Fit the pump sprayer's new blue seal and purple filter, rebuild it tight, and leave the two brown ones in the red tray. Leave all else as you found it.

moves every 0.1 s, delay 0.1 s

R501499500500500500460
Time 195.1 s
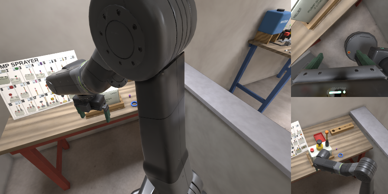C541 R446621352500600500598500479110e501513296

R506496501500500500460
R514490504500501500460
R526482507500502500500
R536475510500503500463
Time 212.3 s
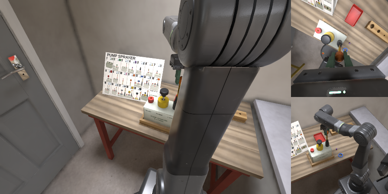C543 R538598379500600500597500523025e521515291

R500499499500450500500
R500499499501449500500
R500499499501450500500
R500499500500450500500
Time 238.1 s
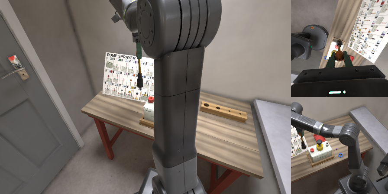C543 R488578399500600500503500600025e510519308

R475558511500542501500
R487563505501541500500
R496565501501537500500
R500564499500530501500
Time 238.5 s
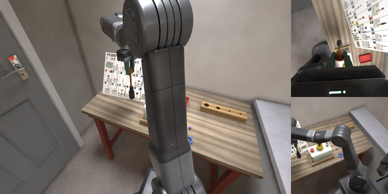C543 R478604403500600500561500579025e503523316

R501557499500520501500
R501547499501511500500
R501534499
R501522498
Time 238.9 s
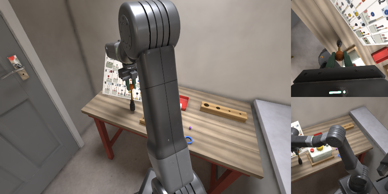C543 R478628404500600500580500560025e500526323

R501512498
R501505499
R501501500
R501500499500500500518
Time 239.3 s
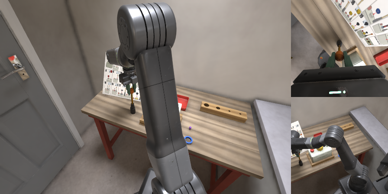C543 R478633404500600500580500560025e498528326

hold
hold
hold
hold
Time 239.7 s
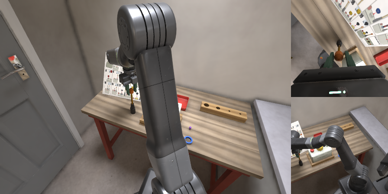C543 R478633404500600500580500560043e498528326

hold
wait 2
R500494499
R501487499
R501479499
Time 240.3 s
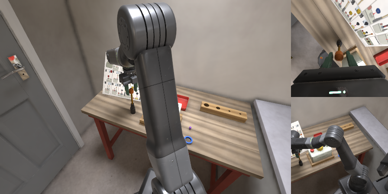C543 R478632403500600500580500560043e498528325

R502473499500502500530
R507471496500509500500
R515473493500519500500
R521480491500533500500
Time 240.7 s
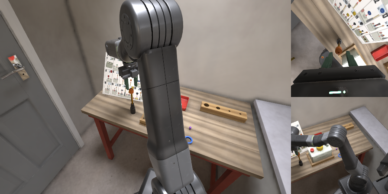C543 R480622403500600500583500555043e501525321

R524488489500544500500
R525493489500548500500
R524496489499549500500
R524497489499549500500
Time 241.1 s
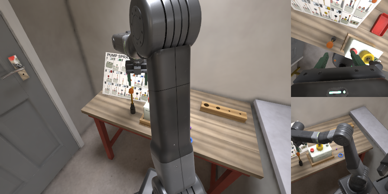C543 R489616399500600500600500498073e507522315

R524499489500549500500
R525499489500549500500
R524500489500549500500
R524501489500549499500
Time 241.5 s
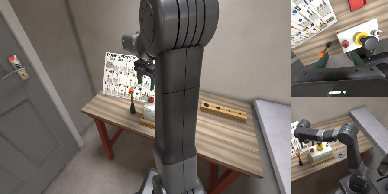C543 R500615395499600500571500430073e511520310

R524503489500549499500
R524504489500549500500
R524506489500548500500
R523509490500548500500
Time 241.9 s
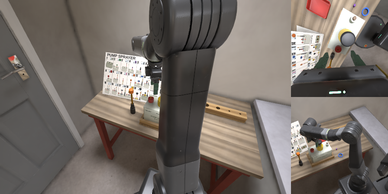C543 R510616390500600500504500400073e514518307

R522512490500547500500
R519520491500539500500
R514527493500528500500
R508526496500514499500
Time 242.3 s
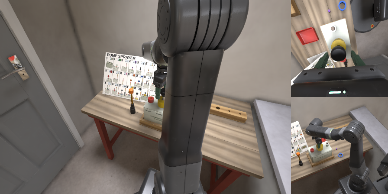C543 R520623386499600500440500420073e517518306

R503519498500504499500
R500511499
R500506499
hold
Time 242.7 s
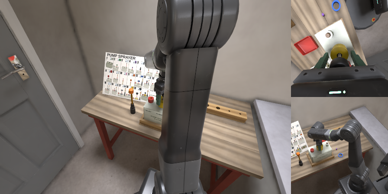C543 R522632385500600500430500429073e517519310

hold
hold
R500500500
R500501500500500500460
R500500500500500500460
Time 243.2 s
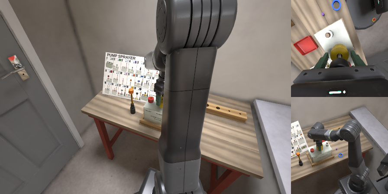C543 R522633385500600500430500429073e516519311

R500499499500500500460
hold
R500500499500500500460
R500500499500500500490
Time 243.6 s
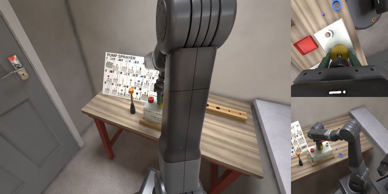C543 R522633385500600500430500429057e516519311

R500500499500496500490
R500500499500477500490
R500500499500456500500
R501500499500446500500
R501500499500445501500
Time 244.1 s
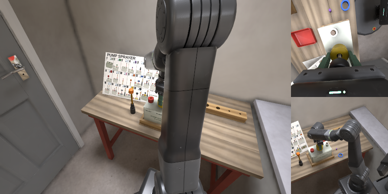C543 R521633386500600500458500409057e516519311

R501500499500445501500
R501500499500445500500
R500500500500446500500
R500500500500446500500
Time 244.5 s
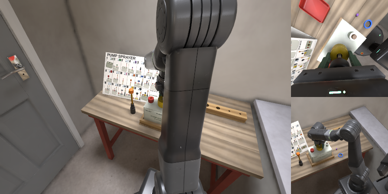C543 R522632385500600500540500408057e517519311

R500500500501445500500
R500500500500445500500
R500500500500446500500
R500500500500446501500
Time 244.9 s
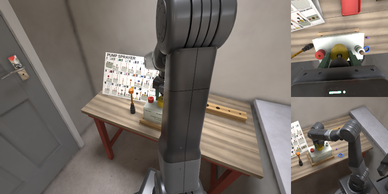C543 R522632386500600500595500468057e516519311

R500500500500445500500
R500500500500445500500
R500500500500445501500
R500500500500446501500
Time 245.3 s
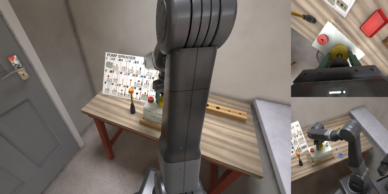C543 R522632386500600500587500549057e516519311

R500500499500446500500
R499500499500445501500
R499500499500445501500
R500500499500446500500
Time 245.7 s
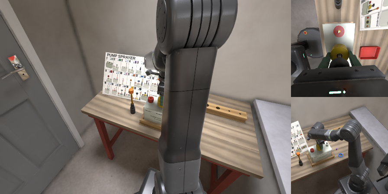C543 R522632386500600500523500597057e516519311

R500500499500446500500
R500500499500445500500
R500500499500445500500
R500500499500446500500
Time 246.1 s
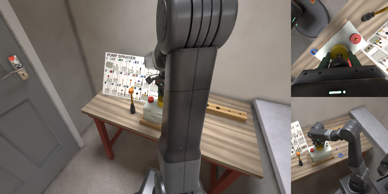C543 R522632386500600500443500582057e516519311

R500500499500446500500
R500500499500449500500
R500500499500468500500
hold
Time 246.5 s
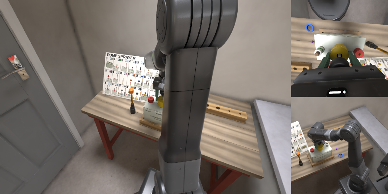C543 R522632386500600500401500515057e516519311

hold
hold
R500500499500500500516
hold
hold
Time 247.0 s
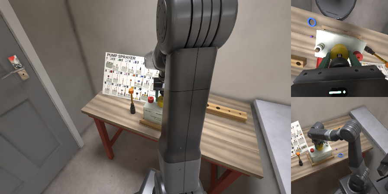C543 R521632386500600500400500506057e516519311

hold
hold
R501499499
R501499499500512500500
R500499499500535500500
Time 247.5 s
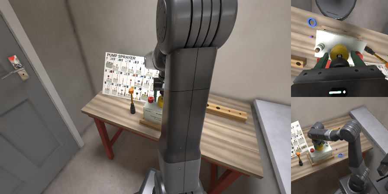C543 R522632386500600500400500506073e516519311

R500500499500550500500
R500500499500554500500
R500499500500554500500
R500499500500554500500
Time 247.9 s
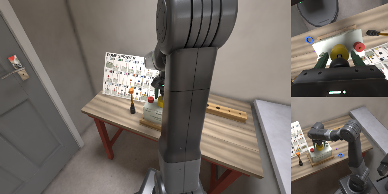C543 R522632385500600500425500566073e516519311

R501500499500555500500
R501500499500555500500
R500499499500555500500
R500499499500554500500
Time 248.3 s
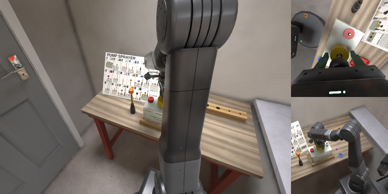C543 R522632386500600500499500600073e517519311

R500500499500554500500
R500500499500555500500
R500499499500555500500
R501499499500554500500
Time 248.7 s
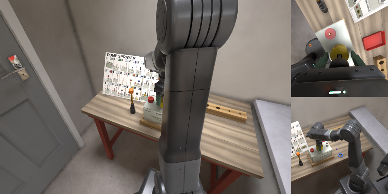C543 R521632385500600500573500568073e516519310

R501499500500554501500
R500500500500555501500
R500500499500555500500
R500500499500554500500
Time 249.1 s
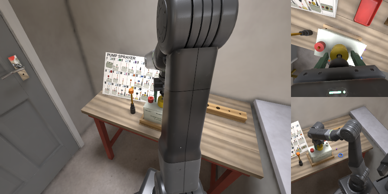C543 R522632386500600500600501491073e517519311

R500499499500554500500
R500499499500555500500
R500499499500555500500
R501500499500554500500
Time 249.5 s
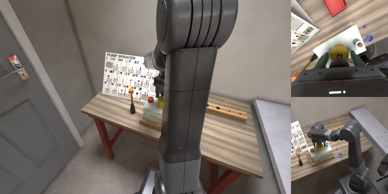C543 R521632385500600500560500420073e516519310

R501500500500554500500
R500500500500555501500
R500499499500555500500
R500499499500554500500
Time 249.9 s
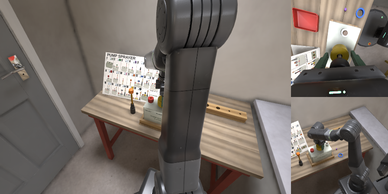C543 R522632386500600500481500402073e516519311

R500499499500554500500
R501500499500555500500
R501500500500542500500
R500500499500520500500
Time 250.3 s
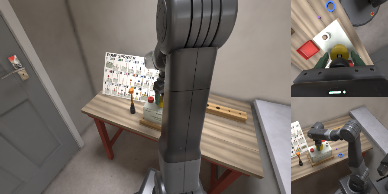C543 R522632385500600500414500449073e517519311

R500499499
hold
R500499500501499500460
R500500499500500500460
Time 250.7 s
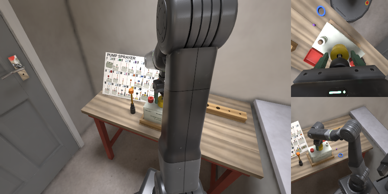C543 R522632385500600500406500465073e517519311

R500500499500500500460
hold
R501499499500500500460
R501499499500500500490
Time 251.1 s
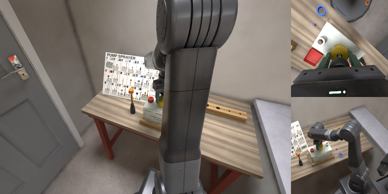C543 R521632386500600500406500465057e516519311

R500499499500487500490
R500499499500465500490
R500499499500450500500
R500499499500446500500
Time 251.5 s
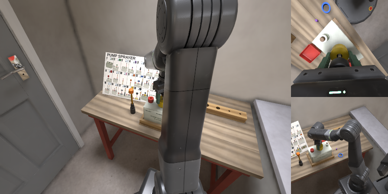C543 R521632386500600500418500443057e516519311

R500499499500446500500
R501499499500446500500
R501499499501445500500
R500499499501445500500
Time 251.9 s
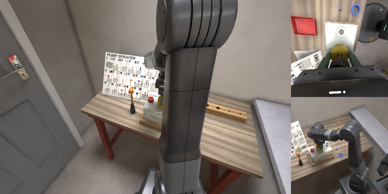C543 R521632385500600500487500401057e516519311

R500499500500445500500
R500499500500445500500
R500499500501446500500
R500499499500446501500
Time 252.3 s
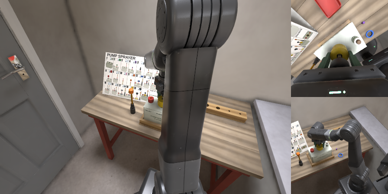C543 R522632386500600500565500424057e516519311

R500499499500445501500
R500499499501445500500
R500499499501446501500
R500499500500446501500
